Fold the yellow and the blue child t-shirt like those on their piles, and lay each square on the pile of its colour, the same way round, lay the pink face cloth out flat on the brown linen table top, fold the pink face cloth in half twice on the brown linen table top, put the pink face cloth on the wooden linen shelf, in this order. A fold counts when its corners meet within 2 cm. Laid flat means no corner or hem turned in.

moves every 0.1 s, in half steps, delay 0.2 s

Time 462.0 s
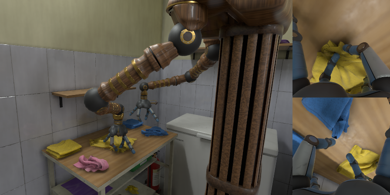C511 R497615609500600500442499419052t500464679i646500658m500536679r354500658e598521624 L454646535500600500441499419018t500518679i642500661m500481679r358500661e447541437

Lt500494500m500507499
Lt500494500m500508499
Lt500493499m500508499
Lt500493499m500508500
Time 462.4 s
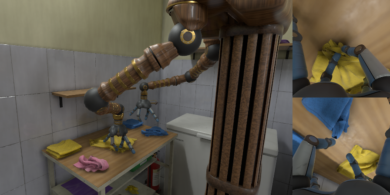C511 R497615609500600500442499419052t500464679i646500658m500536679r354500658e598521624 L454646535500600500441499419007t500512680i642500661m500486680r358500661e447541437

Lt500493499m500505498
Lt500492496i503500497m500511494r497500497
Lt500488494i499500501m500517492r501500500
Lt500487493i495500504m500520492r505500504
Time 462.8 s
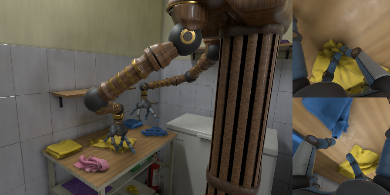C511 R497615609500600500442499419052t500464679i646500658m500536679r354500658e598521624 L454646535500600500441500419002t500510682i642500661m500488682r358500661e447541437

Li492500506m500519492r506500505
Li492500506r505500504
Li492500506m500518491r504500503
Li492500505
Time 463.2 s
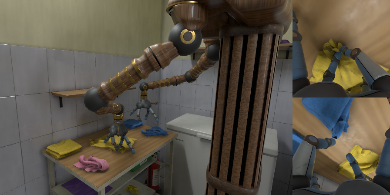C511 R497615609500600500442499419052t500464679i646500658m500536679r354500658e598521624 L454646535500600500441500419000t500511682i636500666m500491683r366500668e447541437

Li495500503r503500502
Li498500501
Li496500502
Li495500503
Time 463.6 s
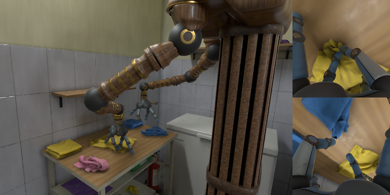C511 R497615609500600500442499419052t500464679i646500658m500536679r354500658e598521624 L454646535500600500441500419000t500511682i628500672m500491683r371500671e447541437

Lr501500501
Li496500502
Lr501500500
hold
Li498500501
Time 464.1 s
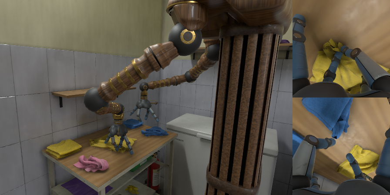C511 R497615609500600500442499419052t500464679i646500658m500536679r354500658e598521624 L454646535500600500441500419000t500511682i622500675m500491683r372500672e447541437

Li497500501
hold
hold
Li497500501
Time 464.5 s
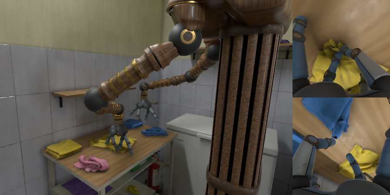C511 R497615609500600500442499419052t500464679i646500658m500536679r354500658e598521624 L454646535500600500441500419000t500511682i617500677m500491683r378500675e447541437

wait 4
R502498499 L500492497
R503496500 L500480497498498501500
R504496502 L500470497497498502500
R505498503502502499500 L502464499497500502500
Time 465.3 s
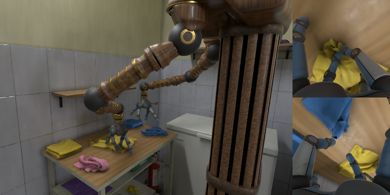C511 R497615609500600500442499419052t500464679i646500658m500536679r354500658e599521624 L454644535499600499442499419000t500511682i616500677m500491683r378500675e446540437

R505498503 L502464499497500502500
R505496503 L502464499497500502500
R504496505 L502464499497502502500
R504498505 L500466497497500502500
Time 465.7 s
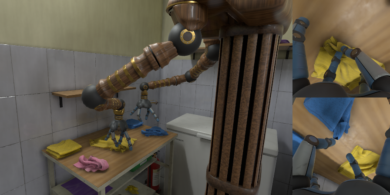C511 R498615610500600500441500419052t500464679i646500658m500536679r354500658e599521624 L454636535497600497442496419000t500511682i616500677m500491683r378500675e444537437

R504498505 L503470498496500501500
R504496505 L502474499496500501500
R502496506 L500480500495500504500
R501496507 L502486499494500505500
